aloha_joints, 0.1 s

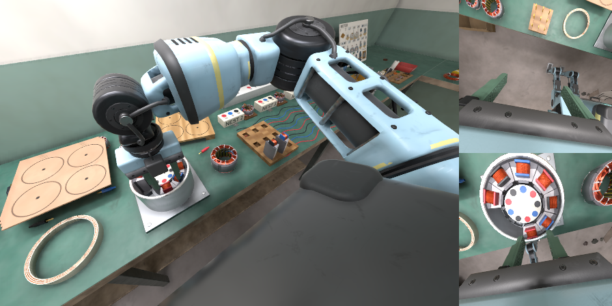R joints 135 20 -99 105 -78 83 87, 455 -40 133, 1 -1 -100, -8 -100 1, 44. L joints 53 127 14 104 137 -114 21, 279 433 433, 0 0 -100, 0 -100 0, 110. Torso joints 364. Base. Head -36 48. Camera 193 -46 463, 54 -39 -74, -59 -81 0
[0.927, 2.222, 0.243, 1.813, 2.400, -1.985, 0.371, 1.00, 2.352, 0.353, -1.723, 1.829, -1.365, 1.456, 1.523, 0.40, 0.364, 0.000, 0.000, 0.000, -0.628, 0.838]

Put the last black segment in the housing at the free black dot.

[0.926, 2.224, 0.245, 1.813, 2.401, -1.984, 0.372, 1.00, 2.391, 0.483, -1.721, 1.916, -1.339, 1.480, 1.663, 0.40, 0.364, 0.000, 0.000, 0.000, -0.628, 0.838]
